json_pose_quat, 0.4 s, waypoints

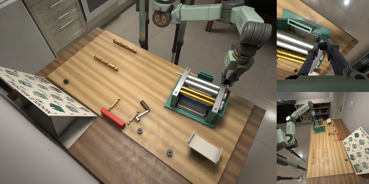R 684 288 159, 0 0 -100, -1 100 0, 23. Base. Camera 1196 -12 795, -54 -9 -83, -12 99 -3
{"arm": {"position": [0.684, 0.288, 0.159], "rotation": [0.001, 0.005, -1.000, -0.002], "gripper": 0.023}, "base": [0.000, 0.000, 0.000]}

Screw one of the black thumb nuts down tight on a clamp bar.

{"arm": {"position": [0.684, 0.287, 0.159], "rotation": [0.002, 0.432, -0.902, -0.003], "gripper": 0.038}}
